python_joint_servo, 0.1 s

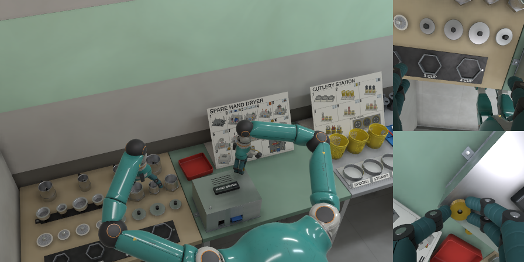R joints 123 60 -74 97 107 -97 -65, 503 -126 1003, -1 -1 -100, -65 76 0, 17, tips 0 -18 145, 12 17 146, -12 17 146. L joints 125 86 -70 94 -70 110 -50, 484 328 1086, 0 0 -100, 0 -100 0, 126, tips 0 75 145, 12 -74 147, -12 -74 147. Torso joints 395. Base. Camera -549 521 2346, 68 -28 -68, -39 -92 -1
right.servo_j([2.149, 1.050, -1.290, 1.690, 1.865, -1.701, -1.128])
right.gripper.move(0.017)
right.move_thumb(0.000, -0.018, 0.145)
right.move_index(0.012, 0.017, 0.146)
right.move_middle(-0.012, 0.017, 0.146)
left.servo_j([2.178, 1.507, -1.228, 1.643, -1.216, 1.912, -0.867])
left.gripper.move(0.126)
left.move_thumb(0.000, 0.075, 0.145)
left.move_index(0.012, -0.074, 0.147)
left.move_middle(-0.012, -0.074, 0.147)
torso.move(0.395)
base.move(0.000, 0.000, 0.000)

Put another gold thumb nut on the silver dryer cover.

right.servo_j([2.191, 1.057, -1.342, 1.693, 1.885, -1.674, -0.663])
right.gripper.move(0.003)
right.move_thumb(0.000, -0.006, 0.141)
right.move_index(0.012, 0.006, 0.142)
right.move_middle(-0.012, 0.007, 0.143)
left.servo_j([2.184, 1.507, -1.226, 1.640, -1.216, 1.918, -0.868])
torso.move(0.393)
